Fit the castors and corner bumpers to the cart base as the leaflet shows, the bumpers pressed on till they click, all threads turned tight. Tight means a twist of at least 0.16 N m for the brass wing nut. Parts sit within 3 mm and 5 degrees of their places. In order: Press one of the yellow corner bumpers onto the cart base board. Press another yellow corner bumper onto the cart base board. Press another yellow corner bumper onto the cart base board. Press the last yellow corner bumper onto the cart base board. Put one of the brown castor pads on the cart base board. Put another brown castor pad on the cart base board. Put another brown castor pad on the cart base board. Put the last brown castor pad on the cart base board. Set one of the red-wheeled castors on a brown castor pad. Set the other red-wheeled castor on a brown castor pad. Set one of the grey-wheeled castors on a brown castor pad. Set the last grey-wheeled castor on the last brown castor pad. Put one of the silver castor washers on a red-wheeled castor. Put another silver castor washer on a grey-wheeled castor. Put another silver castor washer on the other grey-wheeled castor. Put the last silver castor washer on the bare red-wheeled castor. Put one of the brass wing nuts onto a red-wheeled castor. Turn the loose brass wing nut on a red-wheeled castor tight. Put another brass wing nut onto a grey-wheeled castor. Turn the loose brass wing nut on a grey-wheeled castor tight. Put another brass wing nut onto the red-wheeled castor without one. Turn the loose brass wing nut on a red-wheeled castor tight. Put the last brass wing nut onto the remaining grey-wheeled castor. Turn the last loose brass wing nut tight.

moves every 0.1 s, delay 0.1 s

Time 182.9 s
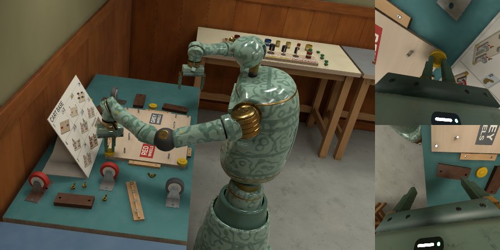C531 R529734743500600499402500481110e591686781 L441761620499600500405499469020e501714581

L500508500
L500504500
L500501500
L500499500
hold
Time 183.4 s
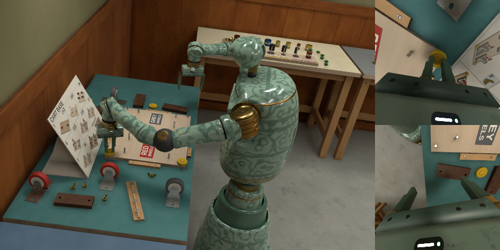C531 R529734743500600499402500481110e591686781 L441761620499600500405499469020e501715581

hold
L500499501501500500511
hold
L500499500
hold
hold
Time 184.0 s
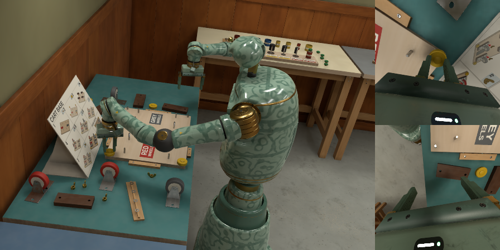C531 R529734743500600499402500481110e591686781 L440761620499600500405500469031e501715580

hold
hold
R489506501500500500496 L502488498
R476513502500500500460 L505476496
R462520504500500500460 L514470487
R452524505500500500460 L525472477
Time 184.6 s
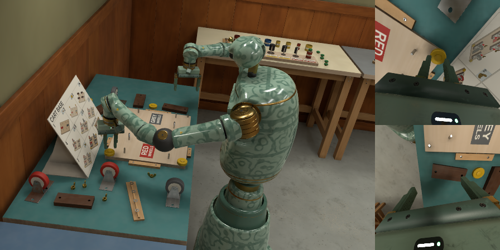C531 R522737744501600499402500481110e587686780 L442754619499600501405499469031e500713578

R447527505500500500460 L536475466
R446528505500500501462 L544480460
R447527505 L549483458
R449526505 L550484458499500498500
R458521505501500501500 L549484458e527485448
